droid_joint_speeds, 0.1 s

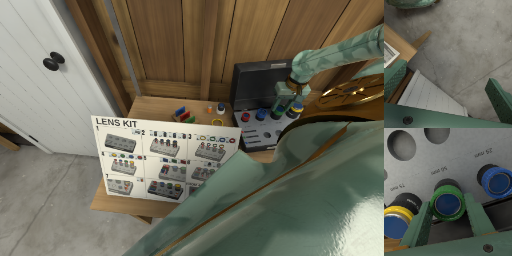R joints 42 99 -88 86 118 -49 36, 207 -648 899, 0 0 -100, 68 73 0, 44. L joints 80 62 -66 127 139 -131 94, 362 268 1127, 0 1 -100, 30 95 1, 110. Torso joints 417. Base. Head -42 55. Camera 94 -48 1444, 43 -38 -82, -67 -74 0

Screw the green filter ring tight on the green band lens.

[-0.24, 0.01, 0.18, 0.02, -0.01, 0.08, 2.14, 0.69, 0.01, -0.01, 0.00, 0.00, 0.00, 0.00, 0.01, 0.00, 0.000, 0.000, 0.000, 0.00, 0.00, 0.00]
